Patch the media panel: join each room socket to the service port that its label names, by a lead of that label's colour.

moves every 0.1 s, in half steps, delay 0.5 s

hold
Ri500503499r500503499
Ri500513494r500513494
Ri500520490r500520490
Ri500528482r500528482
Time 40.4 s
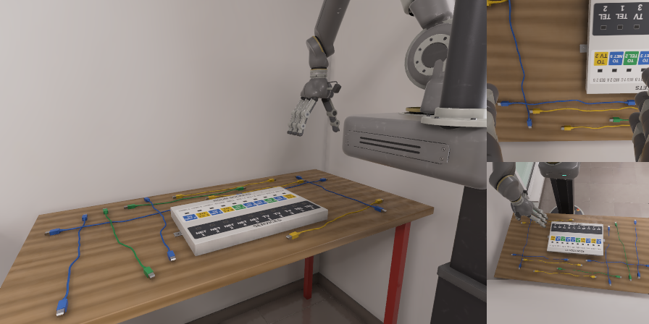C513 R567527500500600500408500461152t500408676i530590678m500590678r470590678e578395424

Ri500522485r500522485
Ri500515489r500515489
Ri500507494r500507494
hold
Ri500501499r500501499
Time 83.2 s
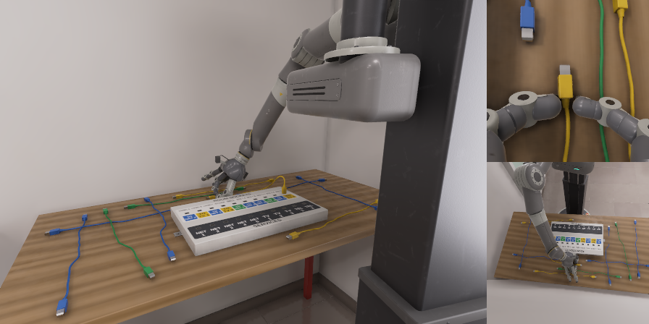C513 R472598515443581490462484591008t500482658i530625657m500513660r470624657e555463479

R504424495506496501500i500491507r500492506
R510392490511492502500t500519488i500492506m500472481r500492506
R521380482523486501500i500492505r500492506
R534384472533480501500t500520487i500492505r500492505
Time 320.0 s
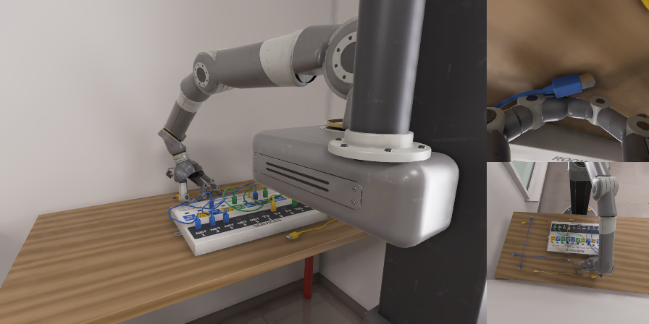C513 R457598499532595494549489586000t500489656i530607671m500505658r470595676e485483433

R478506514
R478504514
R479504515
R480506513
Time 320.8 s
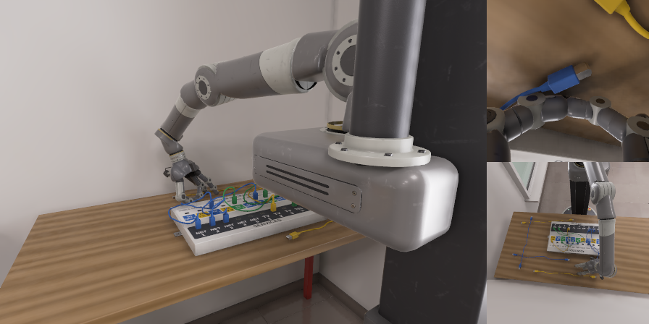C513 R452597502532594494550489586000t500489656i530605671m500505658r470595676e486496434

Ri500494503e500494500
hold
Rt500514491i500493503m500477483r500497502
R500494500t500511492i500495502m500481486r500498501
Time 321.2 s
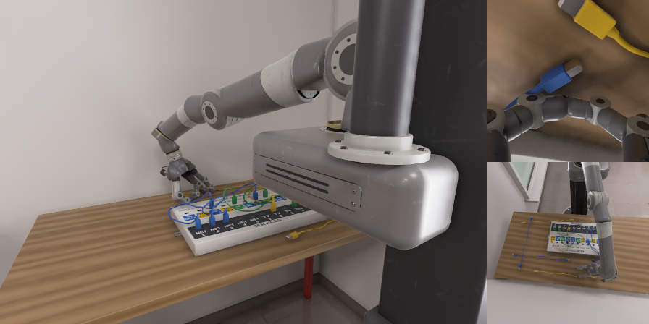C513 R450597503532594493549489586000t500489656i530602673m500505658r470595676e488502435

R502484499t500502496i500506497m500494493r500511495
R503462498t500489500i500520488m500511500r500525486
R506428495t500484502i500522486m500519502r500521488
R511404492i500519486m500518503r500515489
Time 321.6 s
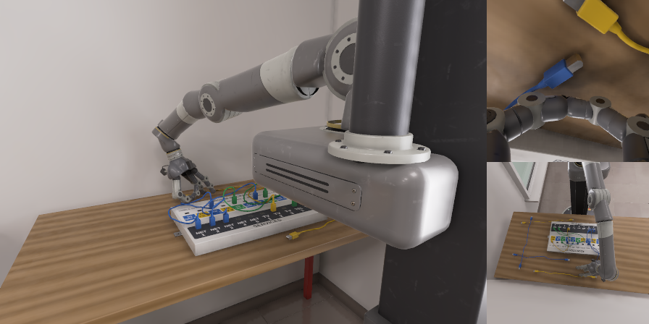C513 R450596503532595493549490587000t500489656i530600674m500505658r470594676e488501435

R518392487t500491502i500512491r500506495e492374479
R525396484t500497501m500504501r500507494
R527406483r500506495
R525426484t500501500m500499500r500506495
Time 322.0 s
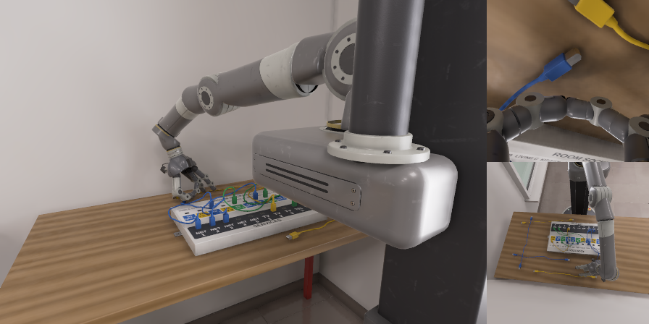C513 R450590502532594493549490587001t500485655i530609669m500509657r470610669e486487434

R519452489
R511476494m500498500
R503492498t500501500r500505496
Rr500505496
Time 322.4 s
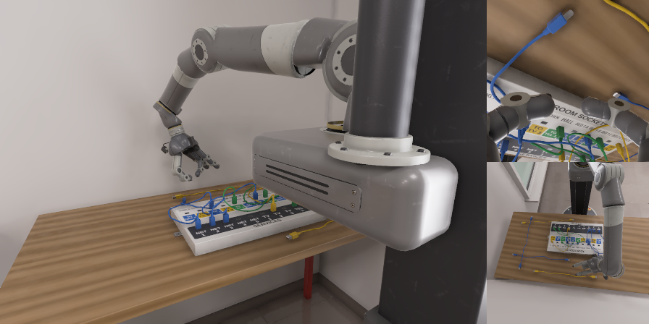C513 R455568499531595493549490587027t500474658i530624657m500524660r470616664e486461429

R500500500t500502500m500499500r500505496
hold
R500496500t500501500
R500486500e500486500
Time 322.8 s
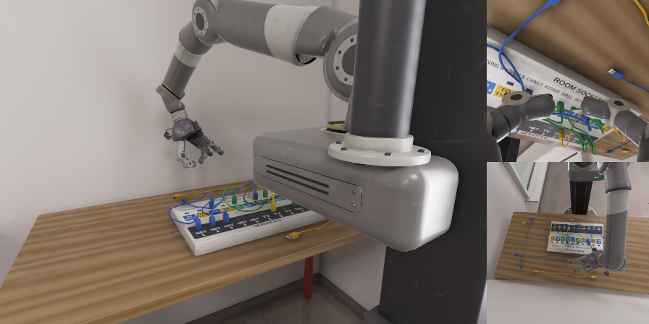C513 R458559497531595493549490587025t500475658i530625657m500523660r470619662e487453427

R500472500e500470500
R502458499e500458500
R502450499e502454499
R500452500e502456499
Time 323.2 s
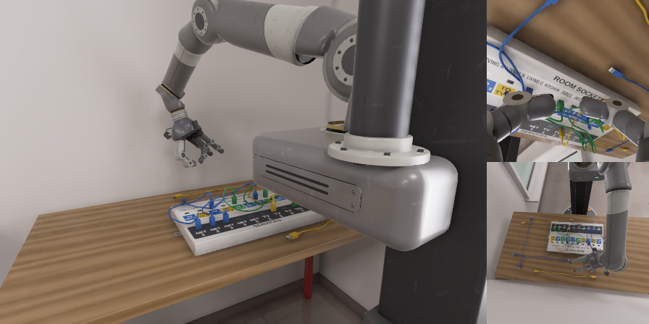C513 R458559497532594493549490587023t500476658i530625657m500522660r470624658e487454427

R500458500e500460500
R500462500e500462500
R500464500e500464500
R500464500e500464500
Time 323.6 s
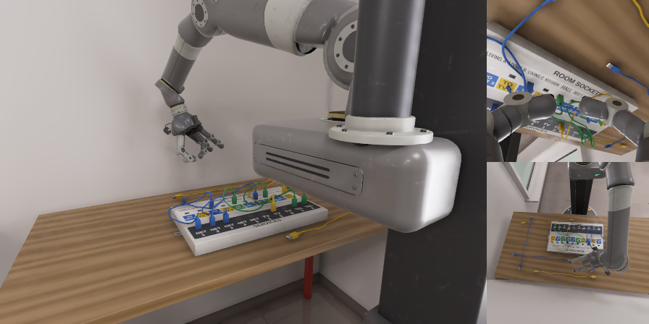C513 R458551497532594493549490587022t500476658i530625657m500522660r470624657e487445427

R501462502e500462500
R500464500e500462500
R500472500e500466503
Re501480502
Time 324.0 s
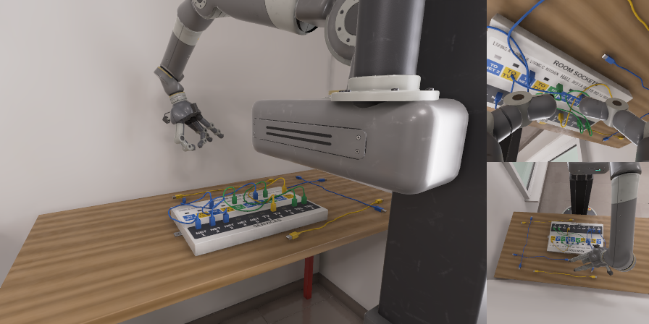C513 R458542497532595493549490587022t500476658i530625657m500522660r470624657e487437427

hold
hold
R500496500
hold
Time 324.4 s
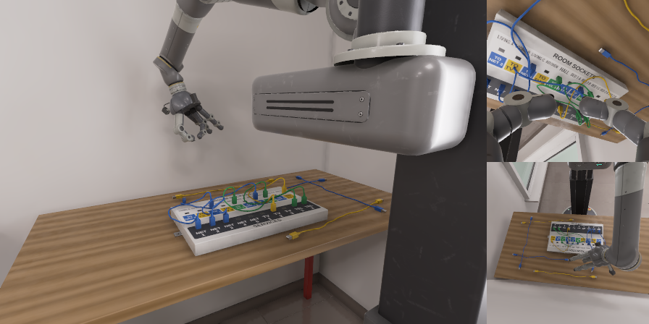C513 R458533497532595493549490587022t500476658i530625657m500522660r470624657e487428427

hold
B508500500
B521500500
B530500500
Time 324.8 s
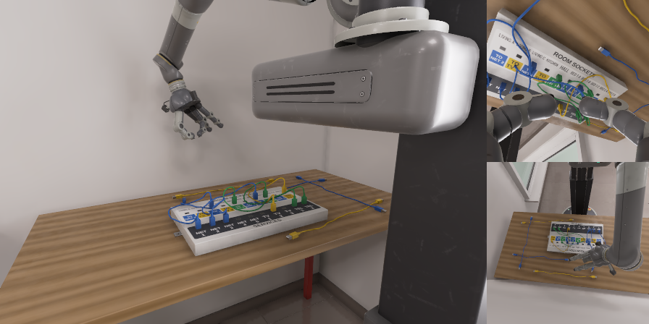C513 R458533497532595493549490587022t500476658i530625657m500522660r470624657e487428427

B527500500
B515500500
hold
hold
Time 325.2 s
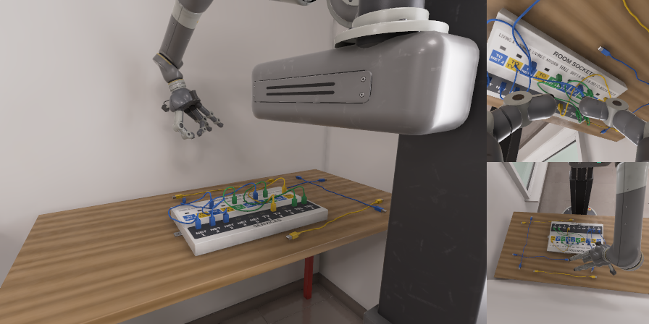C513 R457532498532595493549490587022t500476658i530625657m500522660r470624657e485428431

hold
hold
hold
hold
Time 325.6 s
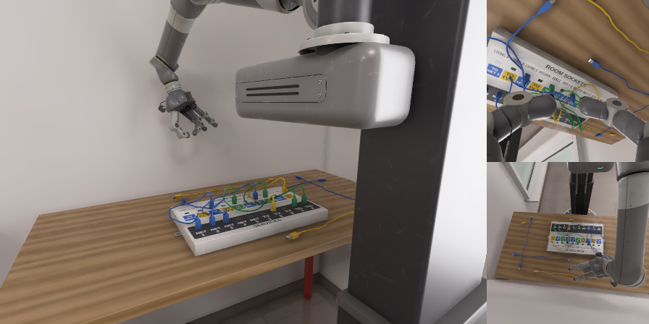C513 R452534508532594492549491587022t500476658i530625657m500522660r470624657e481428437

hold
hold
R499514506500494500500
R498530511501484502500
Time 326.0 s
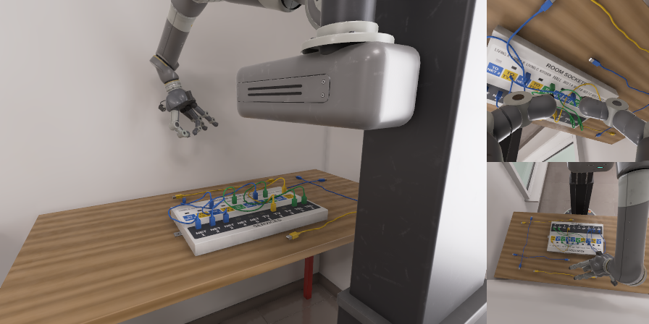C513 R452533507532594492549490587022t500476658i530625657m500522660r470624657e481428437

R494548512504468499500
R490558507508454497500
R484560499511444494500
R484556495511440492500
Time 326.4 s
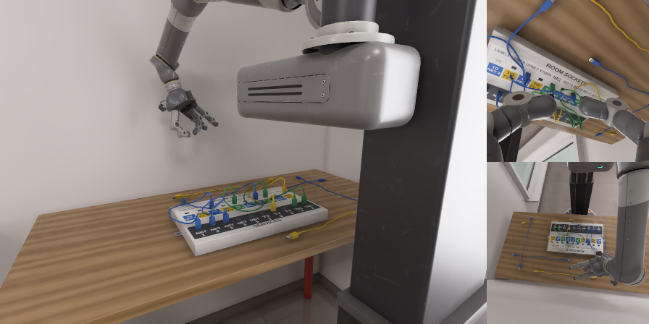C513 R452533507532595493549490587022t500476658i530625657m500522660r470624657e481429437

R486554491512440489500
R486552491510442487500
R486550488509442486500
R488552487509442486500
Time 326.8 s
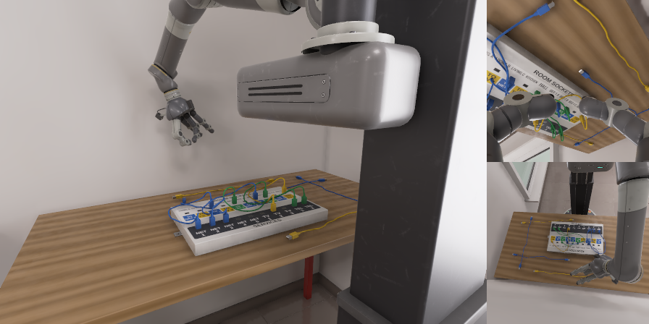C513 R450546509534594508517486597022t500476658i530625657m500522660r470624657e477431435

R490556487508440484500
R492558489506442485500
R493568488504442485500
R494576489504444485500
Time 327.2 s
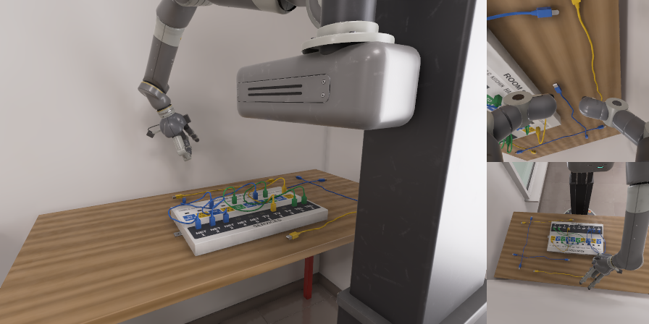C513 R447557508535589530472479594022t500476658i530625657m500522660r470625657e471433428

R496582491502450486500
R497580492500460490500
R500560497498474494500
R500538500499486498500
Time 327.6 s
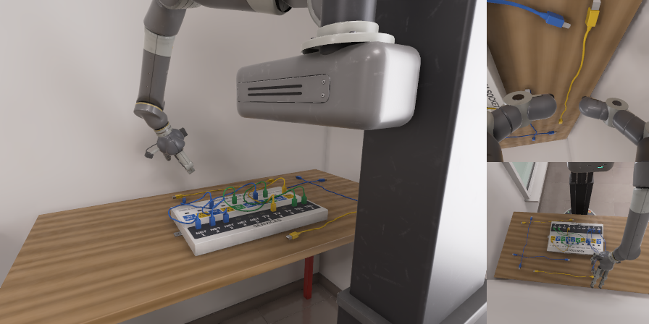C513 R445568506529584546437481575022t500476658i530625657m500522660r470625657e464438421

R500516500500494500500
hold
hold
hold
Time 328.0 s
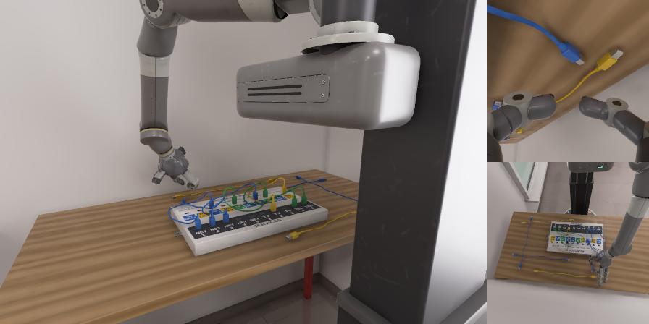C513 R444587504519582554413489548022t500476658i530625657m500522660r470625657e460450417

R498502501500480500500
R497506500500458500500
R496506495500452500500
R496506495500456500500
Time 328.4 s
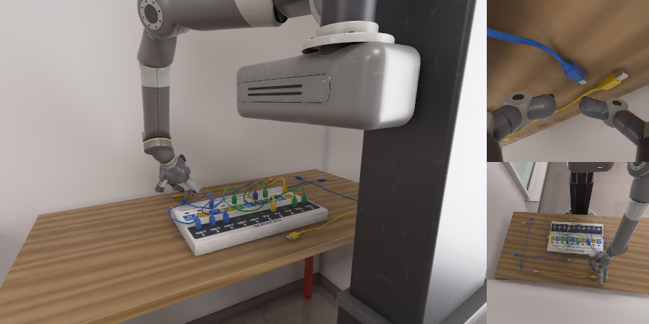C513 R444589504518582555412489545022t500476658i530625657m500522660r470625657e460452417

R496508498500458500500
R496508498500460500500
R496504498501464502500
R497504500501470502500e492560452
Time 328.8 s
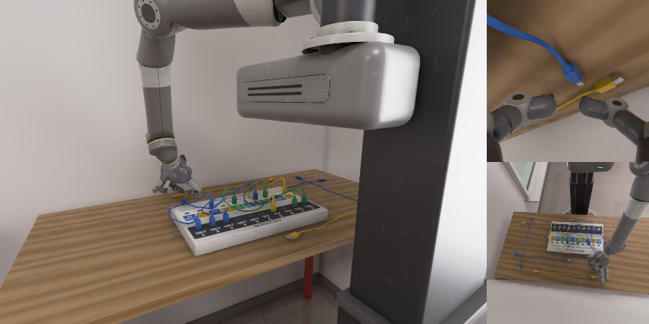C513 R444590504507582557404489527022t500476658i530625657m500522660r470625657e456453410

R496506501500474500500
R496508501500480500500
R500508500500486500500
R500508500501492502500
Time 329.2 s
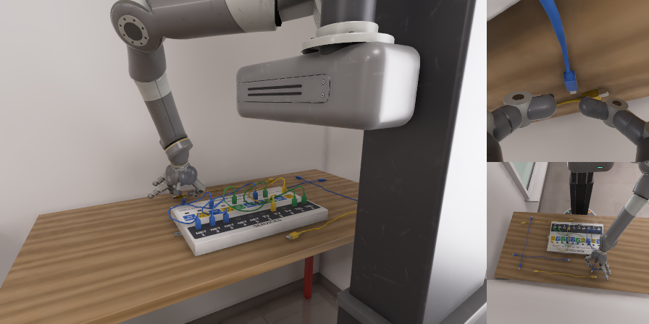C513 R442591504489582556401490496022t500476658i530625657m500522660r470625657e451465395

R499514498
R499520498
R500520500
R503516500
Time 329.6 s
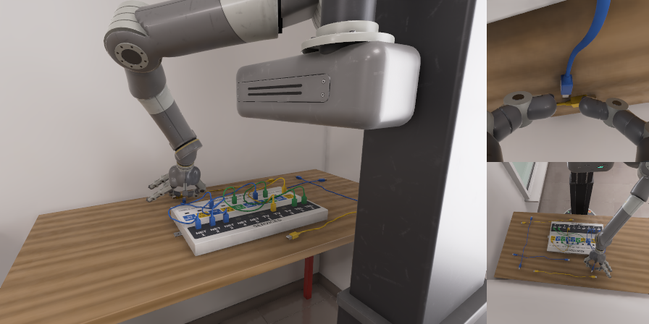C513 R441593504479582553403489478022t500476658i530625657m500522660r470625657e451472392

R502508499
hold
R500500500
hold
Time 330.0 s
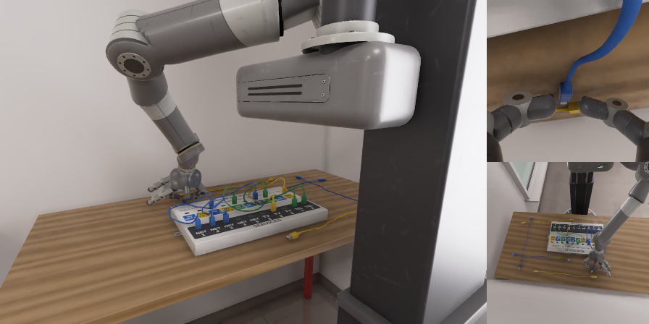C513 R441597504478582553403489476022t500476658i530625657m500522660r470625657e452476392

Rt500504500m500496500
Rm500495500
R498500501t500504500m500495500
Rt500504500m500495500
